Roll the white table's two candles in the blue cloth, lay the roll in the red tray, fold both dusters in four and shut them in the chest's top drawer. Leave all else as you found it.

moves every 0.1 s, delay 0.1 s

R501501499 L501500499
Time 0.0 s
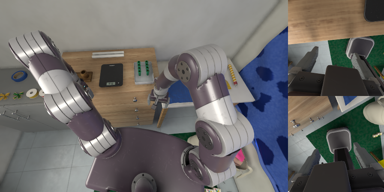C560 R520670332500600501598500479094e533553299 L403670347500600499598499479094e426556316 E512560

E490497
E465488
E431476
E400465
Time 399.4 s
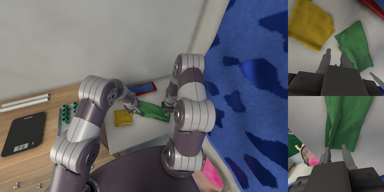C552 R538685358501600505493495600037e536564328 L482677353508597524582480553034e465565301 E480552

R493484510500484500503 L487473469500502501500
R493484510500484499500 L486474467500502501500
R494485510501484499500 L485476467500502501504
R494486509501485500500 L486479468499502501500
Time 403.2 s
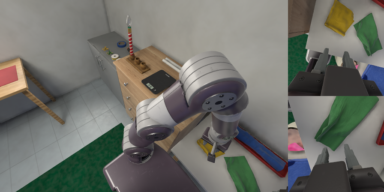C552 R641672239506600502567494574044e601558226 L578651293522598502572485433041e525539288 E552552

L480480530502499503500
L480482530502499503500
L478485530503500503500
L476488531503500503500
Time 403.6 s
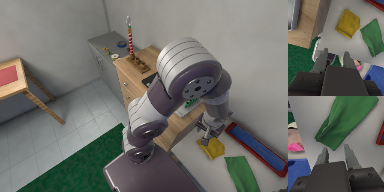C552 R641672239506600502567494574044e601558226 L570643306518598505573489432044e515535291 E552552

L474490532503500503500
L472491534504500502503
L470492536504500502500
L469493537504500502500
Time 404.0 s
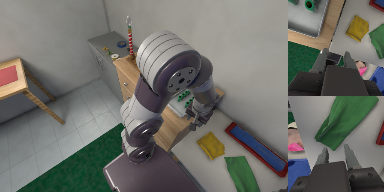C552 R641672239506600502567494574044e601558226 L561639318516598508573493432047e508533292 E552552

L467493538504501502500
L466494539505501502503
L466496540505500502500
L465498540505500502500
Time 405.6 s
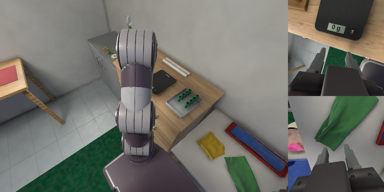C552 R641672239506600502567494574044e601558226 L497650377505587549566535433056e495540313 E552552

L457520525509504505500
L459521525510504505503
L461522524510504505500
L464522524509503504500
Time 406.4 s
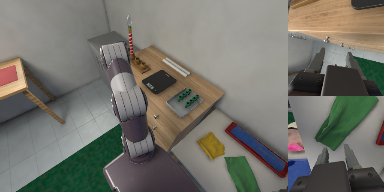C552 R641672239506600502567494574044e601558226 L467669401506572569552557436059e472564338 E552552

L481522525503506493500
L482523525503506492500
L483523524503506492500
L483522523503505492500
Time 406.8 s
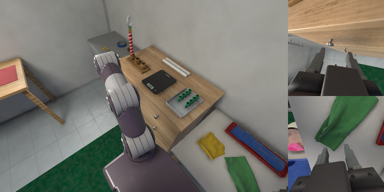C552 R642672238506600502567494574044e601558225 L460678411518569570553554434059e464574343 E552552

L484522522502505492500
L485522521502505493500
Re500499500 L490515513502503496500e491528501
L496505504501501498500
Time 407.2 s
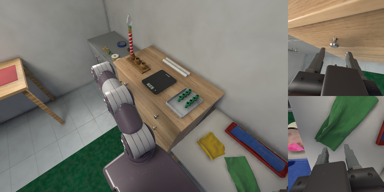C552 R642672238506600502567494574044e602557225 L454687420531564570553550431059e455592348 E552552

hold
hold
hold
hold
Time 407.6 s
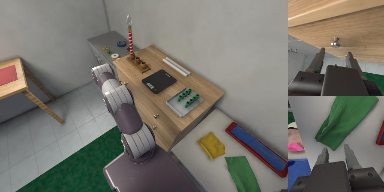C552 R642671239506600502567494574044e601557226 L454686421532563570553549431059e454592348 E552552

L500501499
L501501498
hold
hold
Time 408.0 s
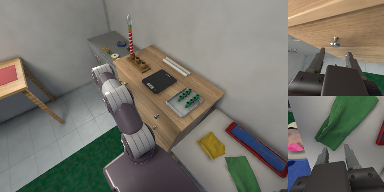C552 R642671238506600502567494574044e601557226 L454686420532563571553550431059e455592348 E552552

hold
Re503495501 L501503504
L503505509500500500497
L505507512
L505509512
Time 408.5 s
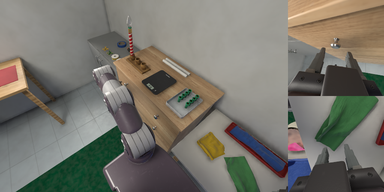C552 R642673238506600502567494574044e603558226 L455690423532564570553549431056e456596350 E552552

L504508511
L505509511
L505508510
L504508508
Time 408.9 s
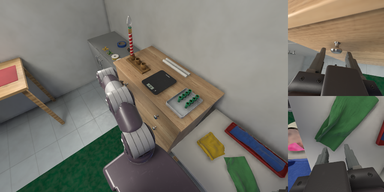C552 R642673238506600502567494574044e603558226 L457693429532564570553549431056e457601352 E552552

L502505504
hold
hold
hold
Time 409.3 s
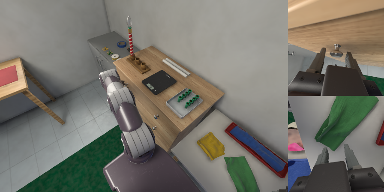C552 R642673238506600502567494574044e603558226 L458695430532564570553549431056e458603353 E552552

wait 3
L500499498
hold
L500500499
hold
L501500499501500500484
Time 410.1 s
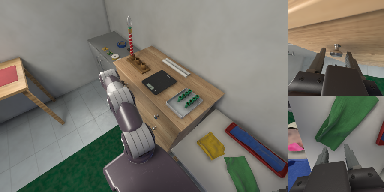C552 R642673238506600502567494574044e603558226 L458695430532564570553549431056e458603353 E552552

L502500500
L502500500500500500460
L501500500500500500460
hold
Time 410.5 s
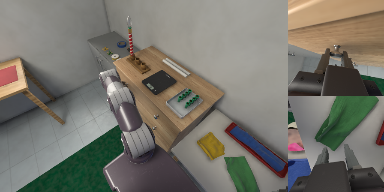C552 R642673238506600502567494574044e603558226 L458695431532563571553550432034e458603353 E552552

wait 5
L499500498
L497500497
L494500495
L491500492
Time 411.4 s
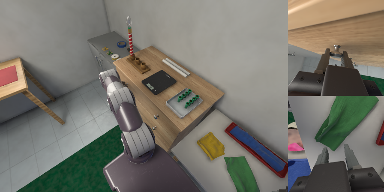C552 R641673238506600502567494574044e602558225 L458695430532563571553550432034e457603352 E552552

L486500489
L481500484
L477500481
L475500480
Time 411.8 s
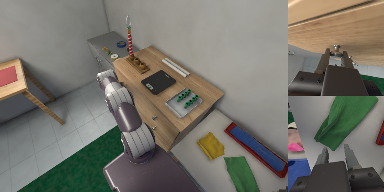C552 R641673238506600502567494574044e601558225 L453695426533562571553550432034e453603350 E552552

L475500480
L474500479
L473500478
L472500478
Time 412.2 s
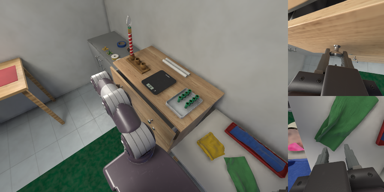C552 R641673238506600502567494574044e602558225 L445695420533562571553550432034e448602346 E552552

L473500478
L475501480
L476501481
L477501482
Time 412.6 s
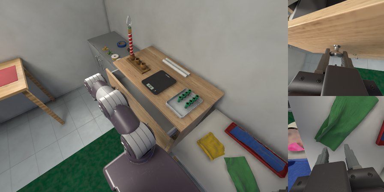C552 R641673238506600502567494574044e602558225 L437695414533562571553550431034e442603342 E552552

L479501483
L481501485
L486501488
hold
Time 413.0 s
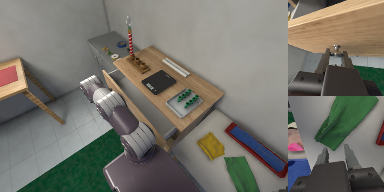C552 R641673238506600502567494574044e602558225 L432695410533562571553550431034e439603340 E552552

hold
hold
L491501492
L486501489
L481501485
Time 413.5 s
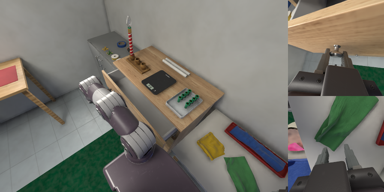C552 R641673238506600502567494574044e602558225 L431695409533562571553550432034e439603339 E552552

R498500498 L478501482
L477501482
L477501481
L477501481
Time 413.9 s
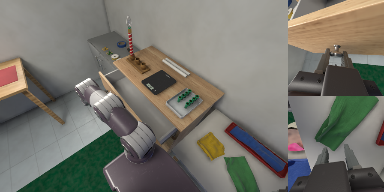C552 R641673238506600502567494574044e602558225 L425695405533562571553550431034e435604336 E552552

L477501481
L477501481
L477501481
L477501482
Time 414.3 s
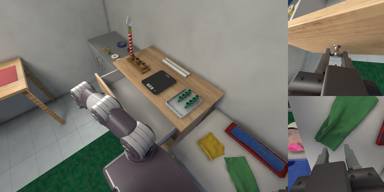C552 R641673238506600502567494574044e602558225 L418695399533562571553550431034e431605332 E552552

L479501483
L481501484
L482501485
L484501486
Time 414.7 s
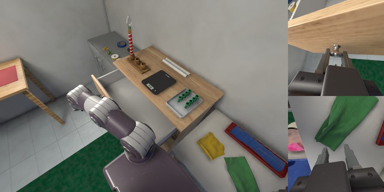C552 R641673238506600502567494574044e602558225 L411695394533562571553550431034e428607327 E552552

L485501487
hold
hold
hold
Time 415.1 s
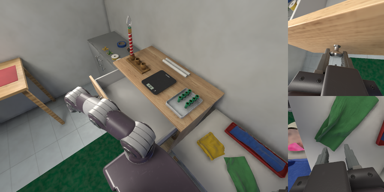C552 R641673238506600502567494574044e602558225 L409695393533562571553550432034e427607326 E552552

L490501491
L487501489
L485501487
L485501487
L485501487
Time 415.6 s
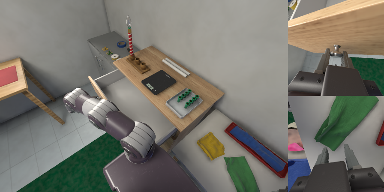C552 R641673238506600502567494574044e602558225 L407695391533562571553550432034e426608325 E552552

L485501488
L488501490
hold
hold
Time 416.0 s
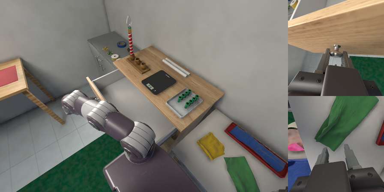C552 R641673238506600502567494574044e602558226 L404695389533562571553550432034e425609323 E552552

hold
L491501492
L487501489
L485501487
L485501487
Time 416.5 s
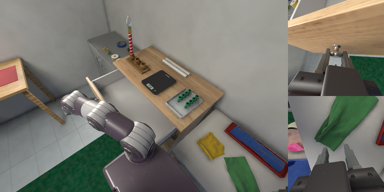C552 R641673238506600502567494574044e602558225 L402695387533562571553550432034e423610322 E552552

L486501488
L486501488
hold
hold
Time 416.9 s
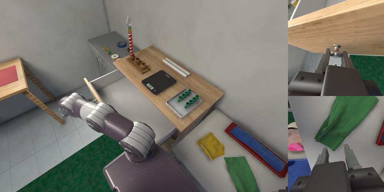C552 R641673238506600502567494574044e602558225 L399695385533562571553550432034e423611320 E552552

hold
L496501496499499502511
L498501497499499502522
L499501498499499501500
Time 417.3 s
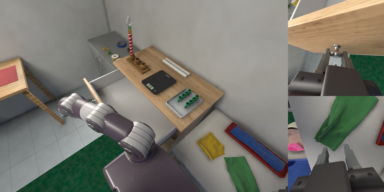C552 R641673238506600502567494574044e602558226 L399695385533563571553550432049e423610320 E552552

hold
L501501500
L501500499
L498496494
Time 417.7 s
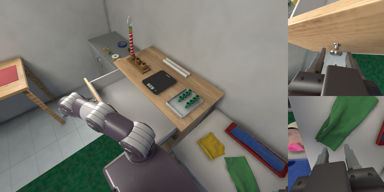C552 R642673239506600502567494574044e603558226 L400695385532563571553550432056e424610321 E552552

L495491488
L492484480
L490478476
L495477479500499502500
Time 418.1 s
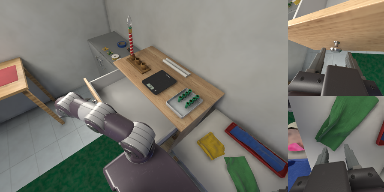C552 R642673238506600502567494574044e603558226 L397690379532563571553550432056e422603316 E552552

L501479486500498505500
L504480491501496508500
L505481493501494510497
L504482493500493513500
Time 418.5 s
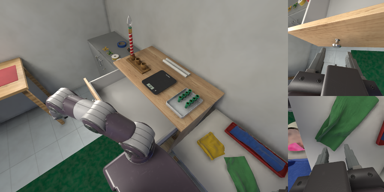C552 R642673239507600502567494574044e603558226 L397682374525564573552554434056e424593314 E552552

L504482492500492515500
L505482492499491516500
L505482493498490516500
L506483492497491515500
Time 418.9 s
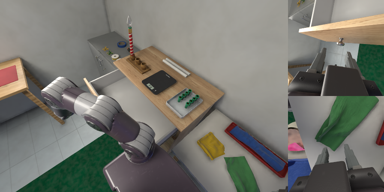C552 R642673239507600502567494574044e603558226 L398674371501567574547565440053e431577312 E552552

L507482492496492514500
L509480491493493512500
L513479492490493509500
L522477496489492508500
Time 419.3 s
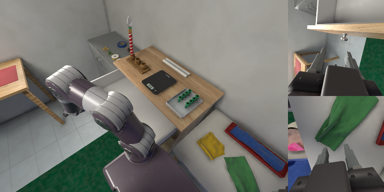C552 R641673239507600502567494574044e603558226 L402664367476571566540570440053e447562311 E552552

L531475500488492507500
L539474503489493505500
Re500499500 L544477505492494503500e554484488
L546483505496496499500e543486488
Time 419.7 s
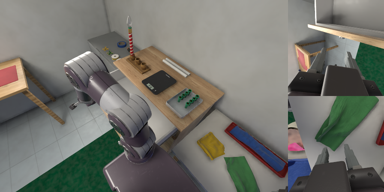C552 R641673239507600502567494574044e603558226 L415653366462577551541563434053e469553309 E552552

L547488505498499495500e529485491
Re500498500 L547491507499500492500e519481497
L545494508499500490500
L529497507
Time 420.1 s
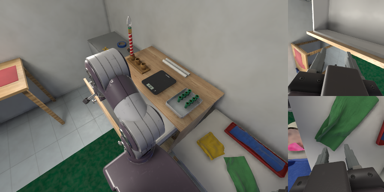C552 R641674239506600502567494574044e603558227 L432649368465581547546559433053e477548306 E552552

L512499505
hold
hold
hold
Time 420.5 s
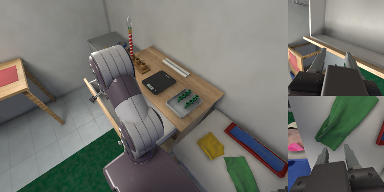C552 R641674239506600502567494574044e603558226 L440648369470583547549555433053e480547306 E552552

hold
L500501501
L500501501
hold
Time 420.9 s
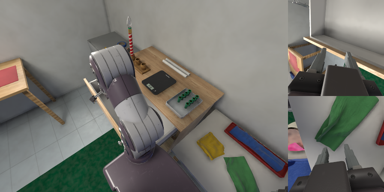C552 R641674239506600502567494574044e603558226 L440648370470583547549556433053e480547306 E552552

hold
hold
E492500
E470502
E438504
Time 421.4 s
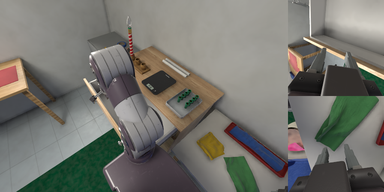C552 R641674241506600502566494575044e603558228 L438648369470583547550556434053e479547306 E551552

E405506
E379507
E367507
E370507
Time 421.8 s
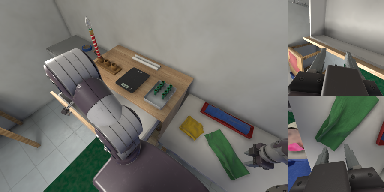C553 R630673286505600504538494592044e598558262 L396648342456583534569556453053e455546295 E532553

E389506
E421505
hold
L500501500
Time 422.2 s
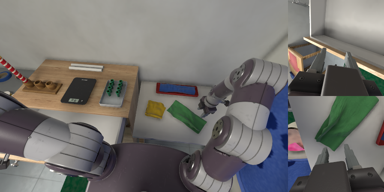C555 R587673342503600506490494599044e570557305 L354647280445583509583556492053e429546267 E504555

hold
hold
hold
hold
hold
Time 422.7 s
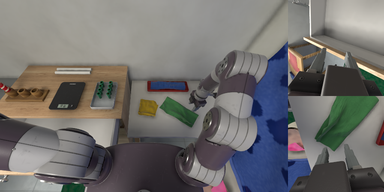C555 R579673348502600506483494598044e565557310 L351647270445583506583556497053e427546262 E500555

L511498519503500495500
L521496537506500491500
L522496537505500491500
L517497528503500494500
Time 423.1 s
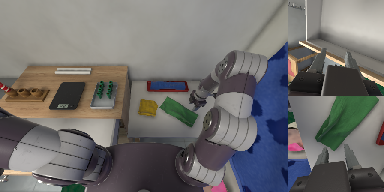C555 R579673348502600506483494598044e565557310 L357646279451587510587549500053e428544264 E500555

L512499519502500496500
L507501510501500497500
L503502504e471474510
Le471475509
